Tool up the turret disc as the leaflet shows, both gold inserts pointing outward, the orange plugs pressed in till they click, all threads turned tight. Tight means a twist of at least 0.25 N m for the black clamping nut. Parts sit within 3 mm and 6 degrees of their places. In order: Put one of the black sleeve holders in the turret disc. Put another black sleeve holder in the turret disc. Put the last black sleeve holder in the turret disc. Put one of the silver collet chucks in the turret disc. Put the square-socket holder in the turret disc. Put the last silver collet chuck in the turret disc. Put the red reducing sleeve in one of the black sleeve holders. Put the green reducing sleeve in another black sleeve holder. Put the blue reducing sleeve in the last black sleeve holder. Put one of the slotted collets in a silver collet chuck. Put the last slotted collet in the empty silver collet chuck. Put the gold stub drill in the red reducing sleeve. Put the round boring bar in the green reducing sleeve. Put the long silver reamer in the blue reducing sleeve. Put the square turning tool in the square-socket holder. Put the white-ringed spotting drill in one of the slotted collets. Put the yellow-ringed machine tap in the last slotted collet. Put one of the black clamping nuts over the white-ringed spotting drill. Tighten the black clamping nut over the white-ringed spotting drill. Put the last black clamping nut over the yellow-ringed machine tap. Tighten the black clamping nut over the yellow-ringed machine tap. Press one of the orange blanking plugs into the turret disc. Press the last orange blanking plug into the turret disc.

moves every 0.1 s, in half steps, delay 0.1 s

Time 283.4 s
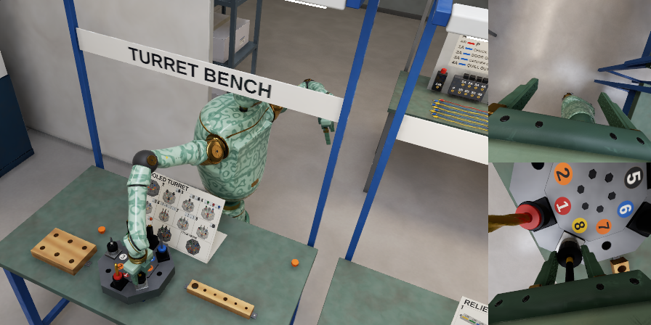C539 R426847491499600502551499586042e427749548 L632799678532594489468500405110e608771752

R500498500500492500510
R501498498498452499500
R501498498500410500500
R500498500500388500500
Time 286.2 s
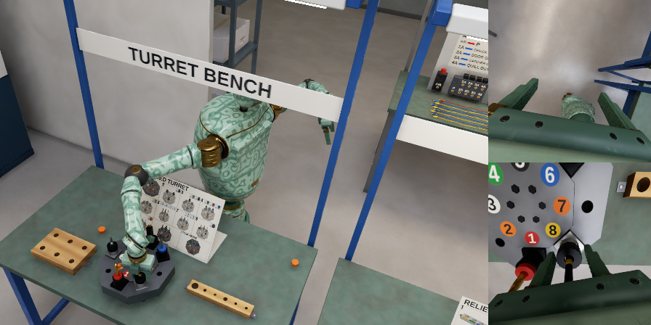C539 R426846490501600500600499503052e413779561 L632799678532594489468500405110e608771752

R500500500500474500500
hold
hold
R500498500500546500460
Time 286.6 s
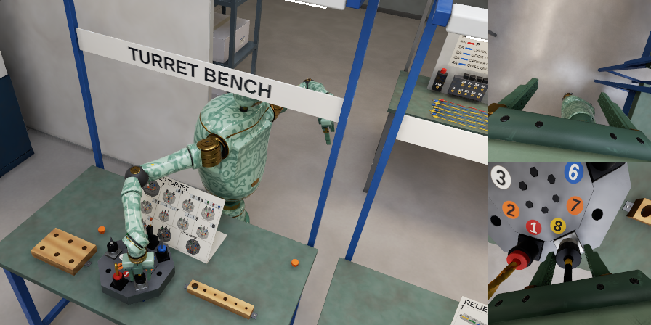C539 R426847490501600500599499514052e413779561 L632799678532594489468500405110e608771752

R498498499500592500460e501482498
R502500501500614500460
R502498501500616500500
R500498500499616502500e502476496
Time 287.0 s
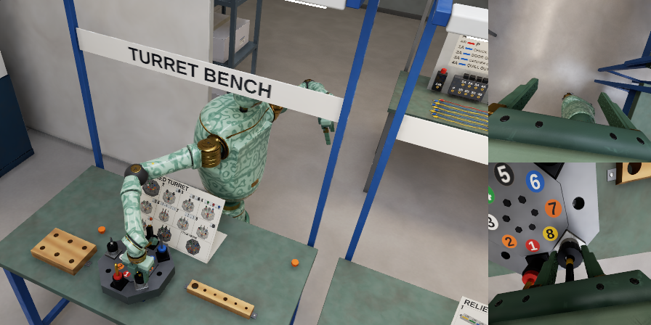C539 R426847490501600500584499445041e414774560 L632799678532594489468500405110e608771752

R500498500499616502500
R500498500500614500500
R500498500500614500500e505480491
R500496500500616500500
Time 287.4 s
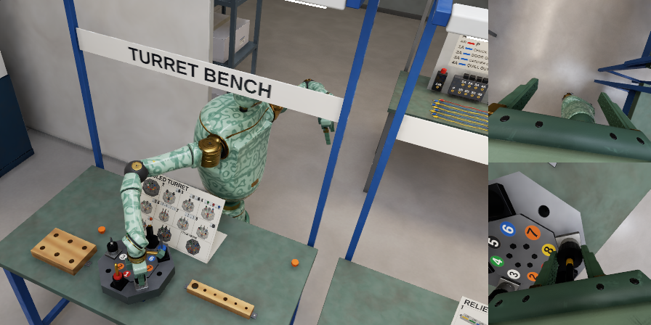C539 R426847490501600500515500401041e414770559 L632799678532594489468500405110e608771752

R500496500500614500500
R500496500500614500500
R502496501500614500500e507478495
R502496501498614499500
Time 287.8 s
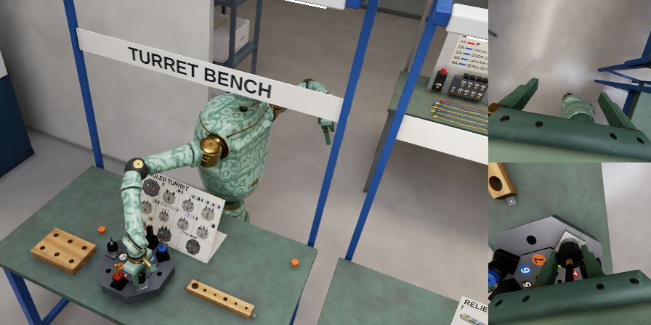C539 R426847490501600500438501422041e416765557 L632799678532594489468500405110e608771752

R501496503497614501500
R501496503500614500500e508478493
R501496503500614500500
R502494501498614499500
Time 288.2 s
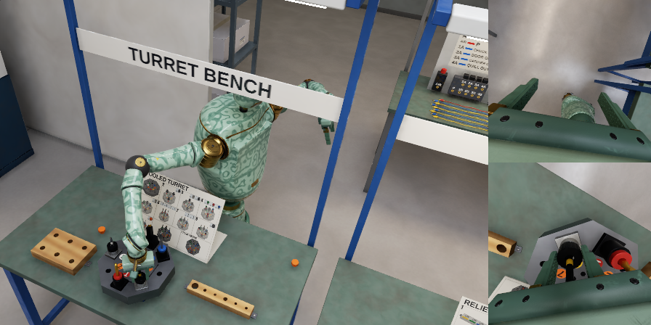C539 R426847490500600500400500493041e418760556 L631799678532594489468500405110e608771752

R502494501498614499500e509480491
R502494501498614499500
R502494501498616499500
R502494501498614499500
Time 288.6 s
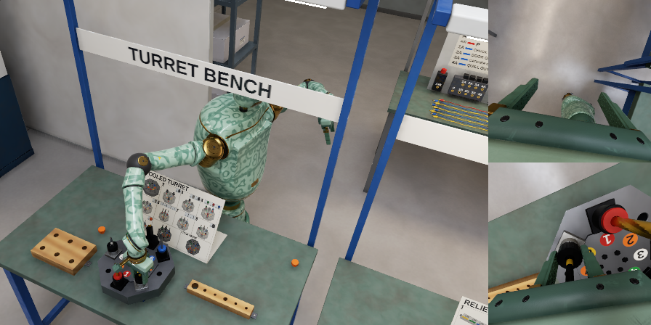C539 R426847490500600500428500569041e420756553 L631799678532594489468500405110e608771752

R503494499498614499500
R503494499498614499500e514482491
R503494499498614499500
R503492499498614499500
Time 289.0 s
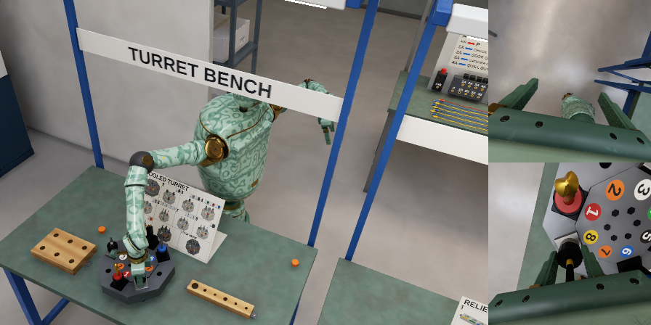C539 R426848491500600500502500600041e423752551 L631799678532594489468500405110e608771752

R503492499498606499500
R503492499498570499500
hold
hold
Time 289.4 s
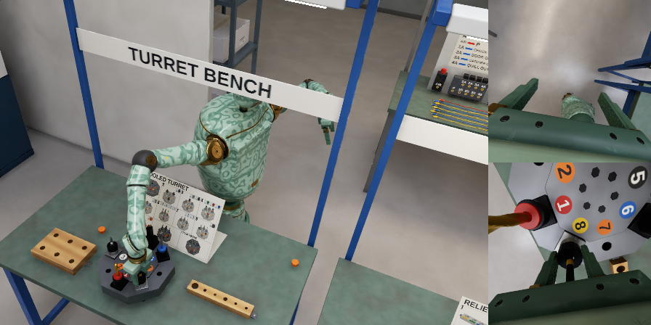C539 R426848491501600501551499586041e426749549 L631799678532594489468500405110e608771752

hold
R502498501500500500500
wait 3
R500500500500500500500
hold
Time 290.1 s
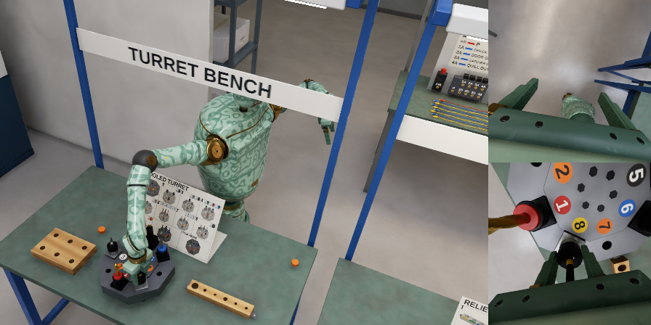C539 R426848491501600501552499586041e426749549 L631799678532594489468500405110e608771752

hold
hold
R503496499498452499510
R504494497500406500500
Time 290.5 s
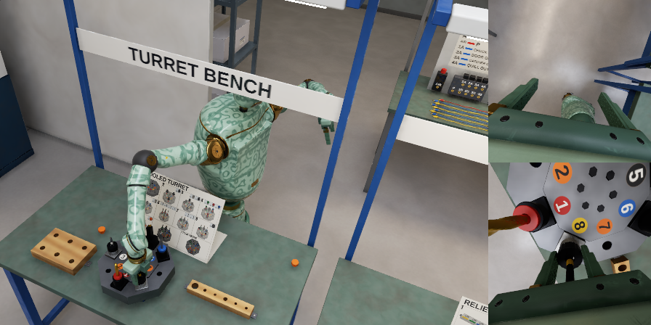C539 R426848491501600501550499587041e426749549 L631799678532594489468500405110e608771752

R503494499500384500500
R499498502502384501500
R499500502500386500500
R499500502500386500500
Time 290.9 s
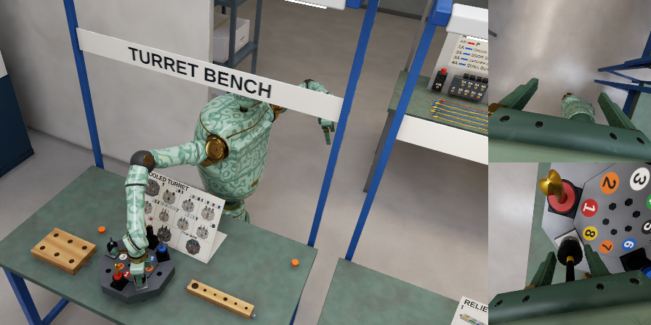C539 R427847490501600500471500596051e422753552 L632799678532594489468500405110e608771752

R499500502502386501500e482526513
R500500500502388501500
R500500500500386500500
R497500501500386500500
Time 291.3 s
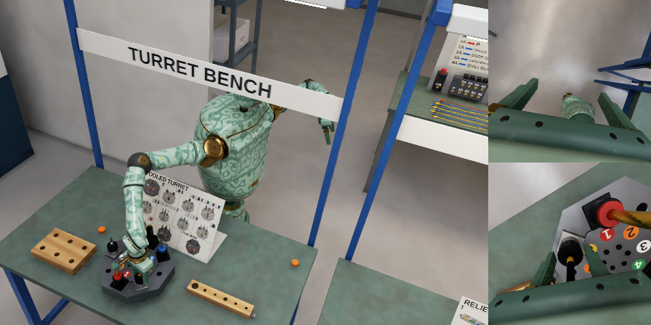C539 R427847490501600500410501544051e419758555 L632799678532594489468500405110e608771752

R499500502502386501500
R500500500502388501500e490528506
R500500500500386500500
R500500500500386500500
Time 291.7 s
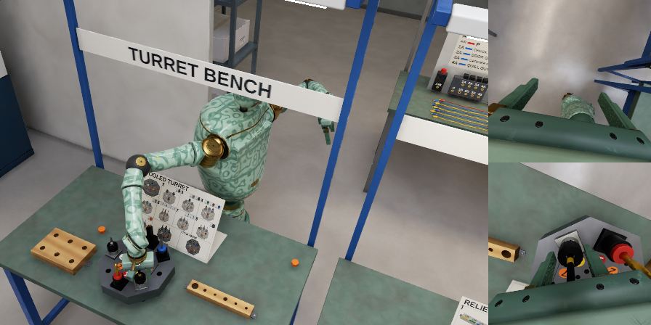C539 R427847490501600500407501464051e416763557 L632799678532594489468500405110e608771752

R499500502502386501500
R500500500502388501500e494522508
R499500502500386500500
R500500500500386500500
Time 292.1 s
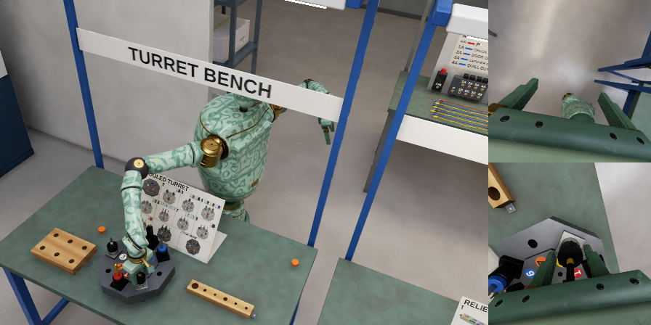C539 R426847490501600500463501407051e415767558 L632799678532594489468500405110e608771752

R499500502500386500500e493526510
R502500501500386500500
R500500500500388500500
R500502500502388501500e498524504
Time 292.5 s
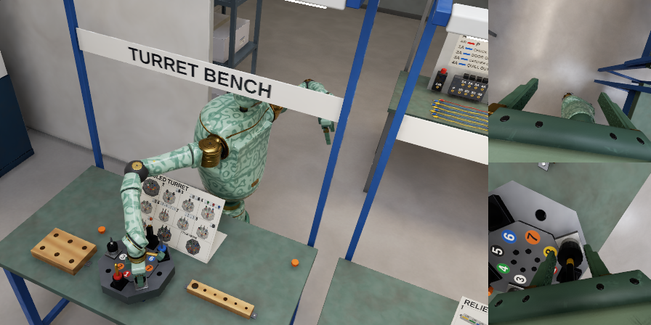C539 R427847490501600500543499410051e414772560 L632799678532594489468500405110e608771752

R500500500502386501500
R500500500500386500500
R499500502500386500500e497524505
R499500502500394500500
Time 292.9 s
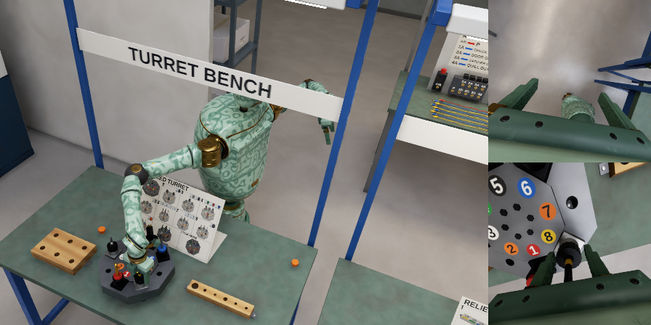C539 R426847490501600500595500470051e413777561 L632799678532594489468500405110e608771752

R500500500500432500500
hold
R500500500500496500500
hold
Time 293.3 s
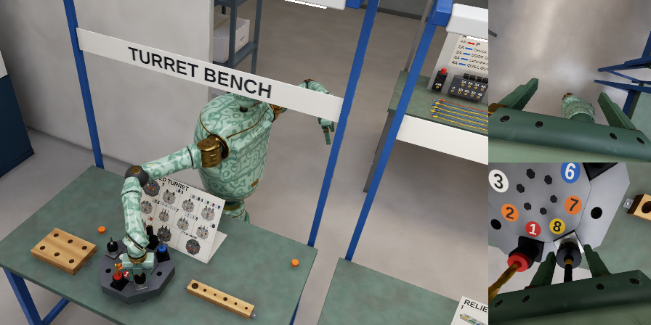C539 R426847490500600500599500510051e413778561 L632799678532594489468500405110e608771752

hold
R500498500500546500460
R500498500500592500460e500488500
R500498500498614499460
R502498501498616499490
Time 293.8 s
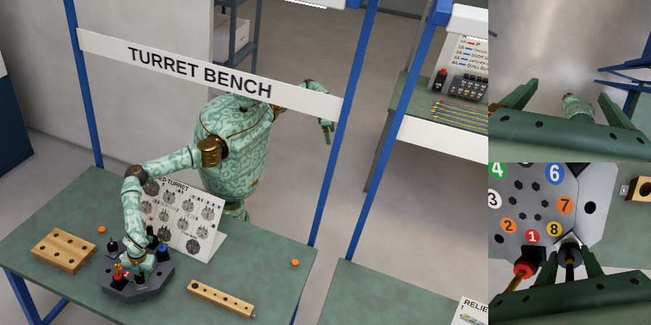C539 R426847490501600500595500469042e413776561 L632799678532594489468500405110e608771752

R502498501500614500490
R502498501500614500490e504478493
R502498501500612500500
R500498500500614500500
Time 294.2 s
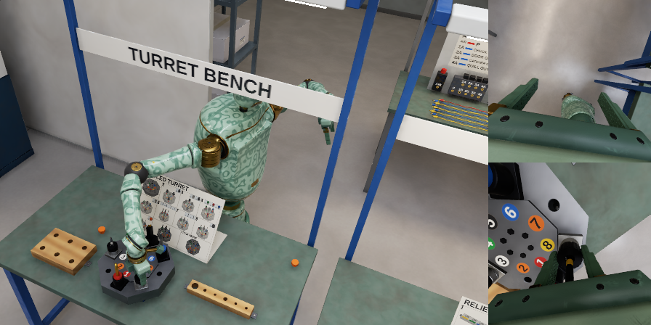C539 R426847490501600500542500409042e414771559 L632799678532594489468500405110e608771752

R500496500499614502500e505478494
R500496500499612502500
R502496501498612499500
R502496501498614499500
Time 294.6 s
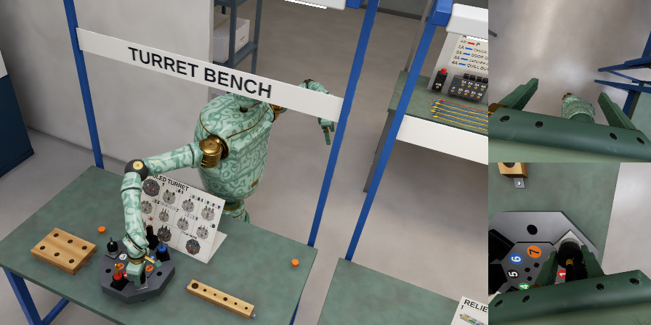C539 R426847490500600500462501408042e416766557 L631799678532594489468500405110e608771752

R502496501498614499500e505480494
R500496500497614501500
R500496500498614499500
R500496500500614500500
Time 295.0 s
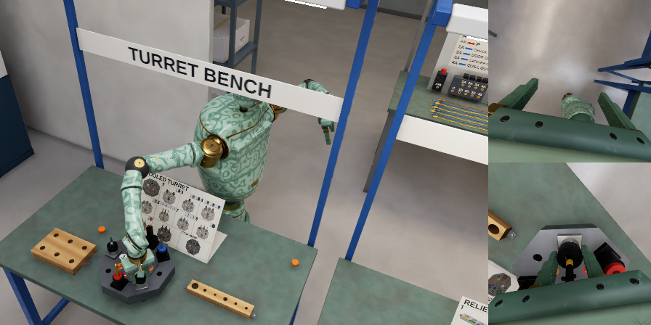C539 R426847490501600500406500466042e417761556 L632799678532594489468500405110e608771752

R502494501500612500500e509482491
R502494501500612500500
R502494501498614499500
R502494501498614499500
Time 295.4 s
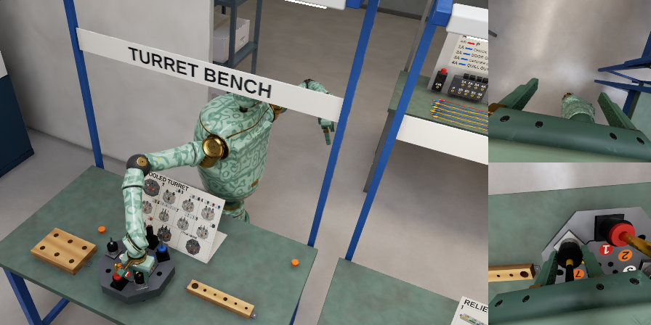C539 R426848490501600500411500545042e420757554 L631799678532594489468500405110e608771752

R502494501498614499500
R503494499498614499500
R503494499498614499500e514480491
R503494499498612499500
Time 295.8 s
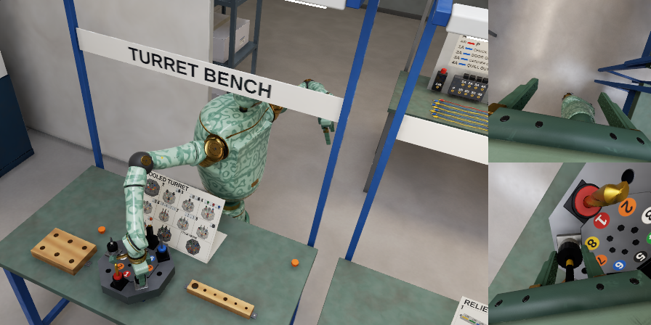C539 R426848490500600500473500596042e423752551 L631799678532594489468500405110e608771752

R503492499498612499500
R503492499498606499500
R503492499498568499500
hold
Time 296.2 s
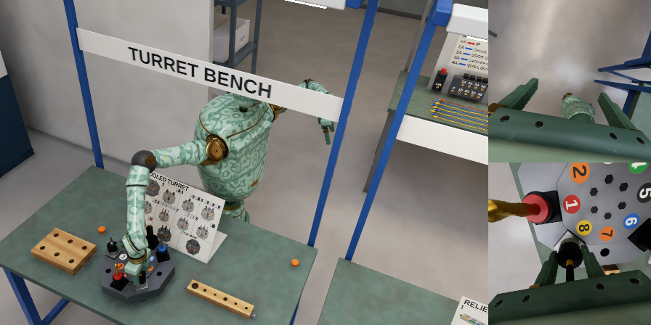C539 R426848491501600500547499588042e426749549 L631799678532594489468500405110e608771752

hold
hold
R502498501500500500500
hold
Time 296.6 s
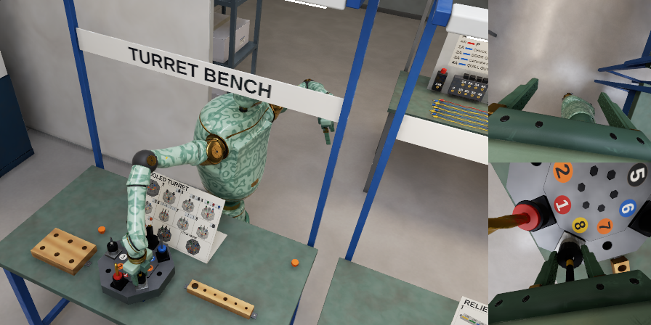C539 R426848491501600500552499586042e427749548 L631799678532594489468500405110e608771752

hold
hold
R500500500500500500500
hold
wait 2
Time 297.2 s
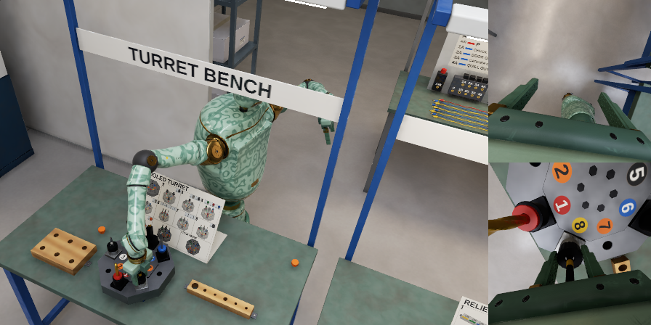C539 R426848491501600500552499585042e427749548 L632799678532594489468500405110e608771752

R503496499500450500510
R504494497500404500500
R500494500500384500500
R497498501502384501500
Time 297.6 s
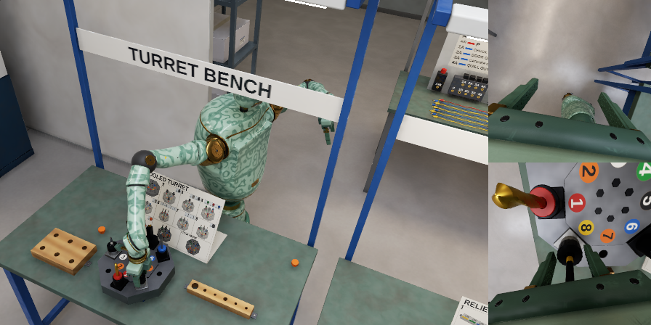C539 R427847490501600500501500600052e424751550 L632799678532594489468500405110e608771752

R499500502502384501500
R499502502502384501500
R499500502500386500500e481524515
R499500502500386500500
